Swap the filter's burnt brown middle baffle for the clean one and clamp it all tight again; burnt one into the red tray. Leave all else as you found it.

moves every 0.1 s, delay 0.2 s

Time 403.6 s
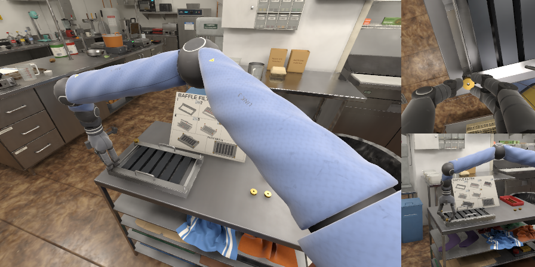C535 R397642396500600500567500426014t500479676i515515678m485515678e500530372 E491535

R498500497500552500500
R498500498500552500500e498518502
R498500498500552500500
R498500497500552500500
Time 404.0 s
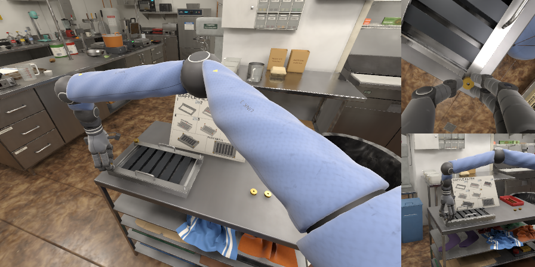C535 R397642396500600500498500400014t500478676i515514678m485514678e501538374 E491535

R498500497500551500500e497512500
R498500498499551500500e496506499
R498500498500550500500e497503499
R498500498500550500500e497503499
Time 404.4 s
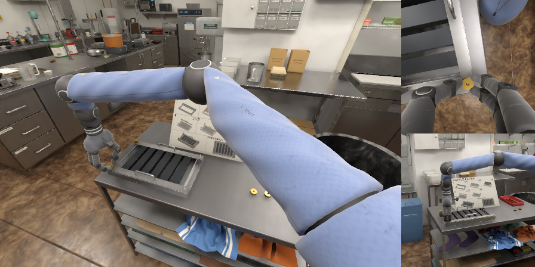C535 R397641396500600500438500422014t500478676i515514677m485514677e502541374 E491535

R498500498500551500500t500510497m500495499e498503499
R498500498500550501500e499503500
R498500497500551501500e499502500
R498500497500550500500e498502499
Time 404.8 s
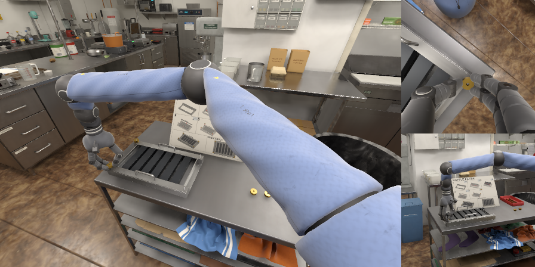C535 R397642396500600500400500492014t500478676i515514677m485514678e502542374 E491535

R498500498500551500500e497503499
R498500498500551500500e497503499
R498500497500551501500e498504500
R498500497500550501500e499503500
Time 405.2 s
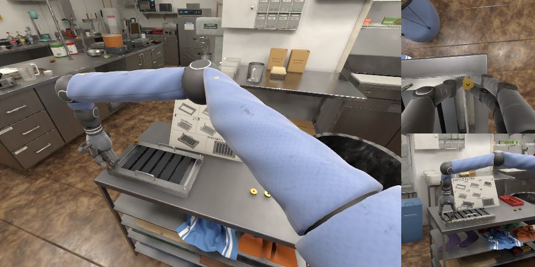C535 R397642396500600500420500560014t500478676i515514677m485514678e501542374 E491535

R498500498500535500500
R498500498500514500500
hold
hold
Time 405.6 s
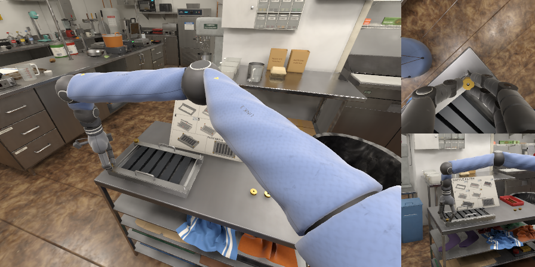C535 R397642396500600500458500591013t500478676i515514678m485515678e501542374 E491535

R498499498500497500500t500506498i500496499m500496499e497496498
R498499498500492500500t500501500i500499500m500499500e496490497
R498499498500475500500t500499500i500501500m500501500
R498499498500458500500t500498500i500502500m500503500
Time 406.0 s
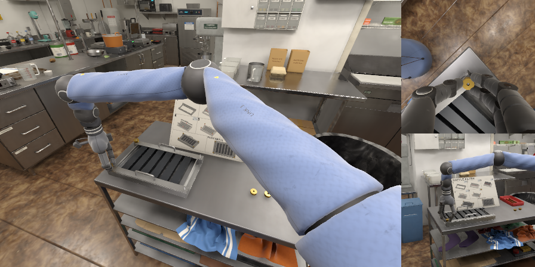C535 R397642396500600500454500589014t500478676i515515678m485515678e501540374 E491535

R498500498500449500500t500497500i500504500m500504500e496486496
R499499498500448500500t500494500i500509500m500509500
R500499499500447500500t500494500m500510499
R501498500500447500500t500495500i500506500m500507500e496484495
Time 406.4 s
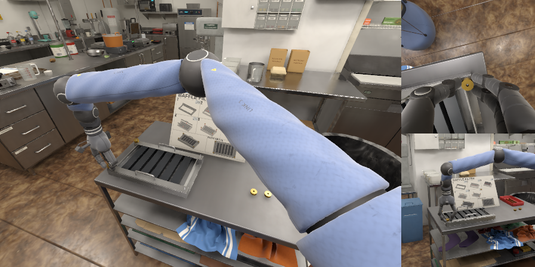C535 R397642396500600500409500542023t500473677i515519678m485519679e500534372 E491535

R501498499499447500500t500500499i500503500m500503500
R501498499500447500500t500503500e495481493
R500499499500447500500i500501500
R500498499500446500500
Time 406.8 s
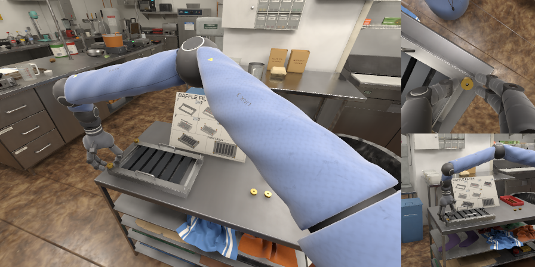C535 R397642396500600500403500476033t500470676i515525678m485526678e499528371 E491535

R500498499500446500500e494480491
R501499499500446500500
R501498500500446500500
R501498500500446500500e491480488
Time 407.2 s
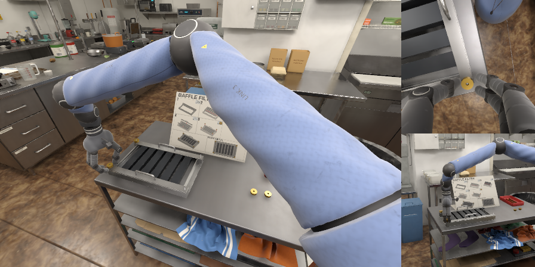C535 R397642396500600500456500410031t500473677i515525678m485526678e496516366 E491535

R501498499500446500500
R500498499500445500500
R501498499499446500500e488481485
R501498499499446501500
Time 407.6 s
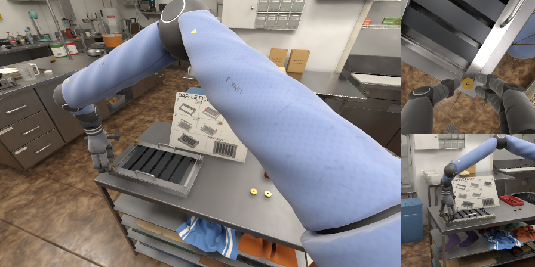C535 R397642396501600500533500406031t500473677i515525678m485526678e492507361 E491535

R501498499500447501500
R501498500500447501500
R500498499500450500500e491493490
R500498499500454500500e496499496
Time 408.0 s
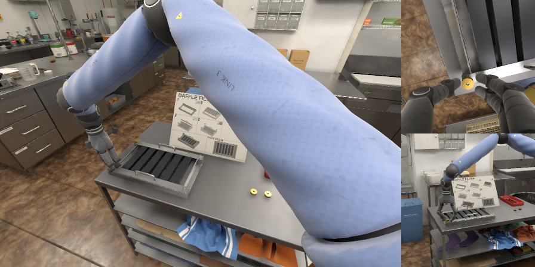C535 R397642396500600500590500456031t500473677i515525678m485526678e487499354 E491535

R500499499500456500500e499504501
R501499500500457501500e501504503
R501499499500457501500e499502501
R501499499500457500500e499503501
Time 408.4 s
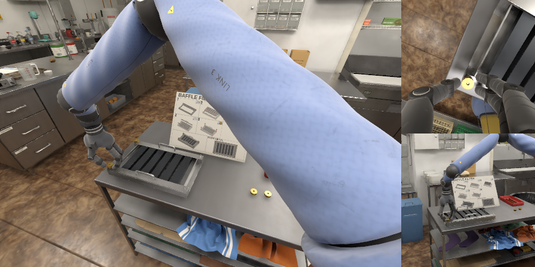C535 R397642396500600500598500520031t500473677i515525678m485526678e487498353 E491535

R500498498500457500500e499505503
R500499499500458500500e499504501
R500499499500457500500e498503500
R500499499500457500500e500506503
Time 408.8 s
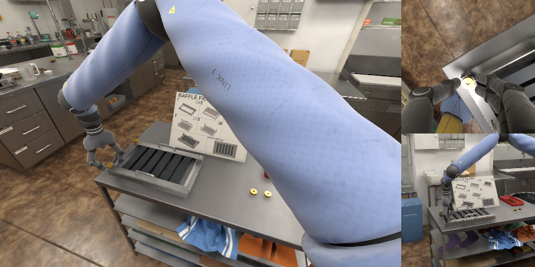C535 R397642396500600500568500573031t500473677i515525678m485526678e487498353 E491535

R500498499500457500500e499503501
R501499499500457500500e498503501
R500498499500462500500
R501498499500478500500
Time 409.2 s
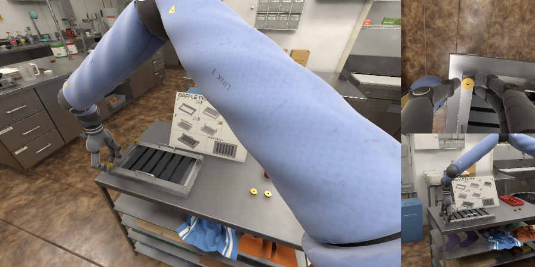C535 R397642396500600500512500599031t500473677i515525678m485526678e487497352 E491535

hold
R500499499
hold
Rt500505500i500495500m500495500
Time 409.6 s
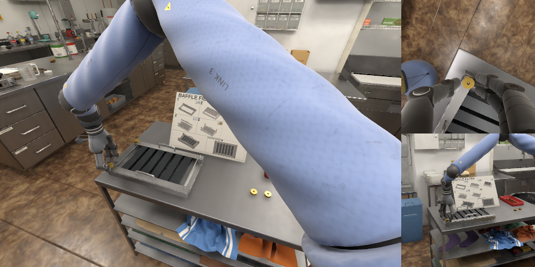C535 R397642396500600500492500600031t500473677i515525678m485526678e486496351 E491535

R500499498e502509506
Rt500505500i500495500m500495500e504511508
R500499498500501500500t500505500i500495500m500494500
R500499499500502500500t500501500i500495500m500495500e502509506
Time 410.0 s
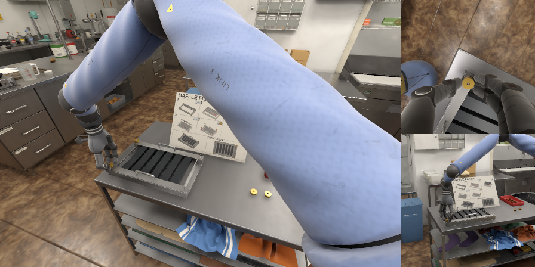C535 R397642396500600500492500600023t500477677i515522678m485522678e486497352 E491535

R500499499500502500500i500495500m500494500
R500499500500503500500t500499500i500495500m500499500
R500499499500506500500t500505499i500498499m500497499
R500499498500512500500t500510497i500496498m500495498
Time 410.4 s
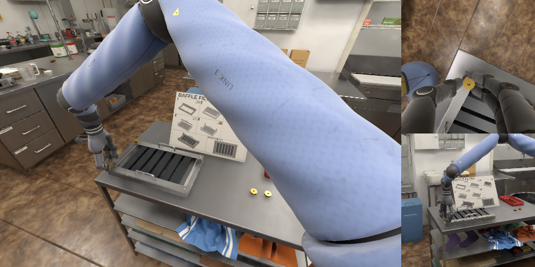C535 R397642396500600500495500600017t500477677i515517678m485517679e488499354 E491535

R500499499500524500500t500511496m500494497
R500499499500537500500i500494498m500493498e504514510
R500499499500548500500t500510497i500493498
R500499499500554500500t500511496i500492497m500492497
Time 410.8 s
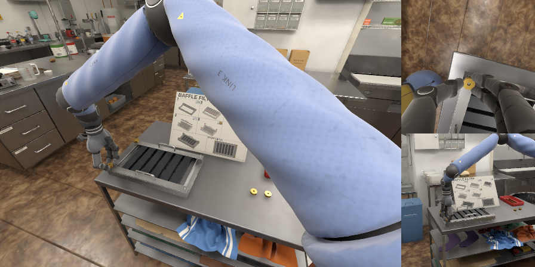C535 R397642396500600500528500596014t500480676i515516678m485517678e490502357 E491535

R500499499500556500500t500512496i500491497m500491497
R500499499500557500500
R500499499500557500500m500491497
R500499498500558499500
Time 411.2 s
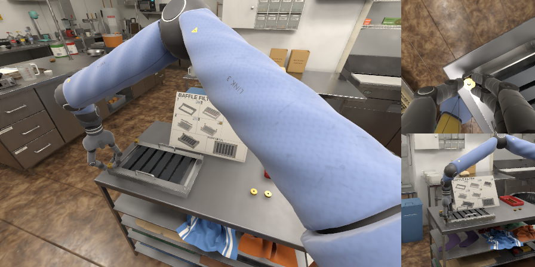C535 R397642396499600500588501547013t500480677i515516678m485516678e495511364 E491535

R500499498500556499500
R500499497500554500500
R500500497500554500500e503523508
R499500497500555500500
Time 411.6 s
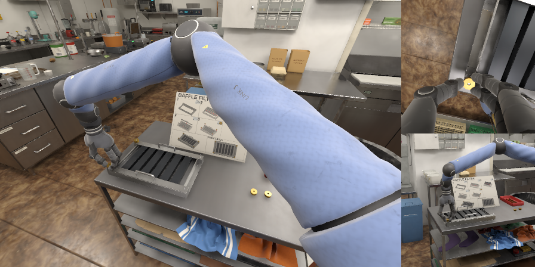C535 R397642396500600500595500468013t500480677i515516678m485516678e499522369 E491535

R499499496500554499500
R499500496500552500500
R498500496500551500500
R498499496500552500500e499519503
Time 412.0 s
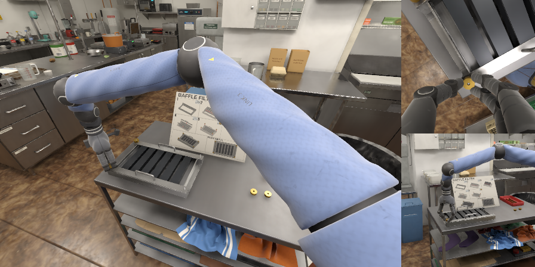C535 R397642396500600500553500415013t500479677i515515678m485515678e500528371 E491535

R498500496499552500500e497518502
R497500496499552500500t500513495i500493497m500494498
R497499496500551500500
R497500496500551500500
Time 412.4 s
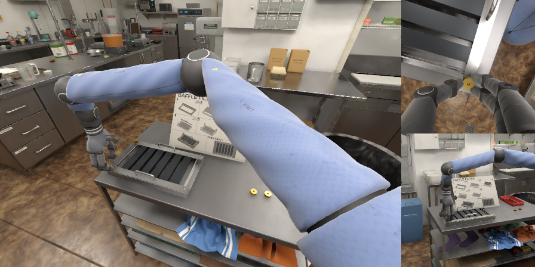C535 R397642396500600500471500404013t500479677i515515678m485515678e501537373 E491535

R497500496500550500500e496513500
R497499496500549500500e496506499
R496499496500549500500e495503498
R496499496500549501500e497502499
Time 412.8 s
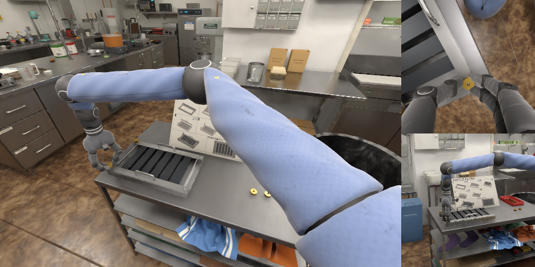C535 R398642396501600500414501448013t500479677i515515677m485515678e502542374 E491535

R497499496500549501500e496502499
R497499497500549501500e496502499
R496499497499549501500e497502499
R496499497500549501500e497502499
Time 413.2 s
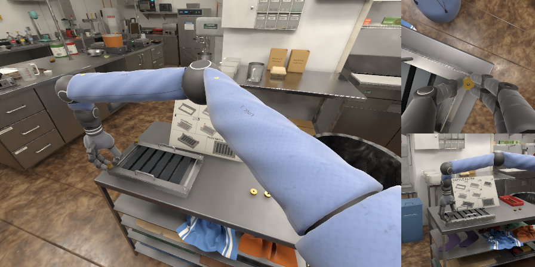C535 R398642396501600500402500517013t500479677i515515677m485515678e502542374 E491535

R496499497500550500500e495502498
R496499497500549500500e495502498
R496499497500549501500e497501499
R497499497500549501500e499503500
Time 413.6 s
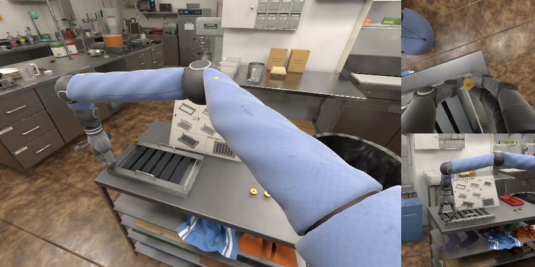C535 R397642396501600500438501578013t500479677i515515677m485515678e501542374 E491535

R497499497500537501500
R497499498500517500500e498502499
hold
R496499498500500500500
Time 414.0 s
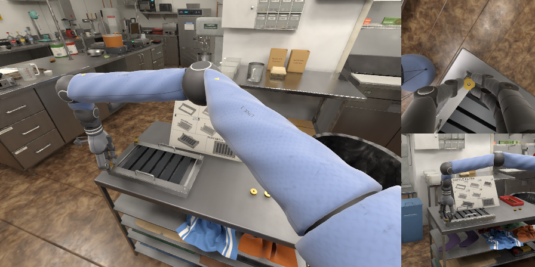C535 R398642396500600500483500599013t500480677i515516678m485516678e502543374 E491535

hold
R497499498
R497499498500497501500t500506498i500497499m500496499
R497499498500494501500t500499500i500501500m500501500e497493498
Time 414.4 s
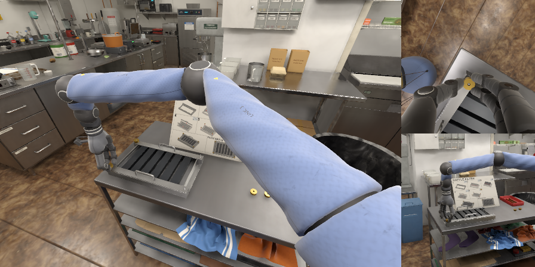C535 R397642396501600500485501599013t500480677i515516678m485516678e501542374 E491535

R497499498500482500500t500498500i500502500m500502500
R497499498500464500500t500497500i500503500m500503500
R497499498500452501500t500497500i500504500m500504500e495485496
R498499498500447501500t500494500i500507500m500508500
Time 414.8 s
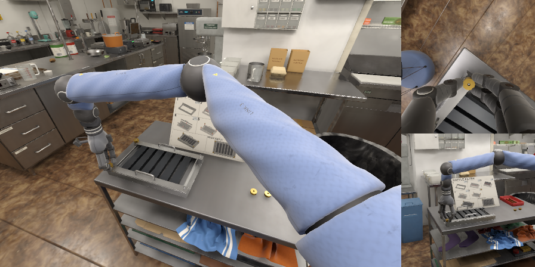C535 R397642396501600500461501592018t500478677i515518678m485519678e501538374 E491535

R500498498501447500500t500494499i500506500m500508499
R501498500501446500500m500505499
R500498500500447500500t500499500i500502500m500501500e495482494
R500499500500446500500t500502500
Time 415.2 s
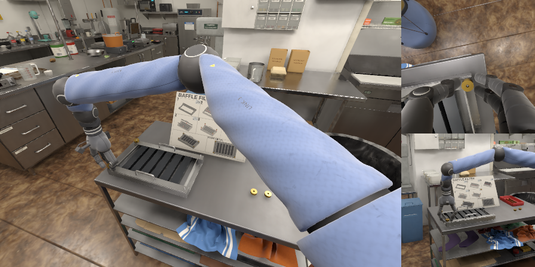C535 R397642395500600500412500547030t500472676i515524678m485526678e500532372 E491535

R501498499500447500500i500501500
R501499499500447500500e494481492
R501498499500446500500
R500498499500445500500
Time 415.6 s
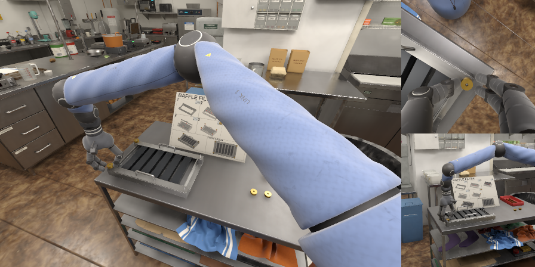C535 R397642396500600500404500472030t500473676i515525678m485526678e499525370 E491535

R500498499500444500500e491480489
R500498500500443500500
R501498499500444500500e489478486
R501499499500444500500
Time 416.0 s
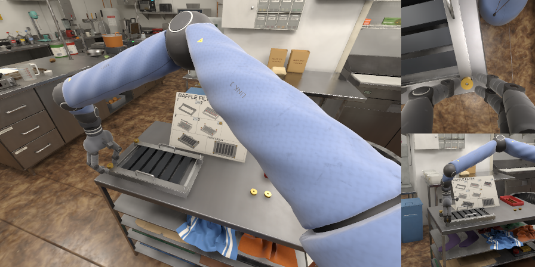C535 R397642396500600500454500411030t500473676i515526678m485526678e495515365 E491535

R501498499500444500500
R500498499499443500500e488481483
R501498499500444501500
R501498500500448501500
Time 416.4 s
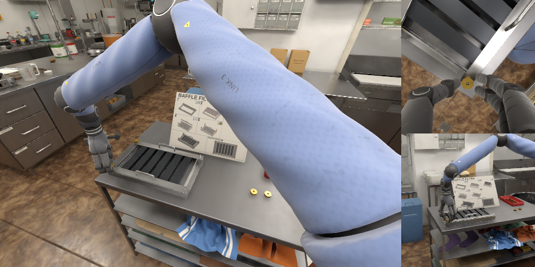C535 R397642396501600500542500409030t500473676i515526678m485526678e489503357 E491535

R501498500500453500500
R501498499500456500500e495498496
R500498498500457501500e502504504
R501499499500457501500e503505505
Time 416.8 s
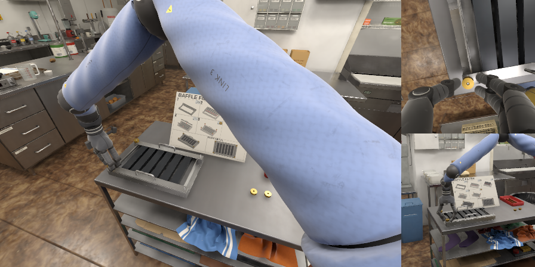C535 R397642396500600500591500459030t500473676i515526678m485526678e486497352 E491535

R501499500500457500500e499505502
R500498499500457500500e498504501
R500498499500457500500e498504501
R500499499500456500500e499504502
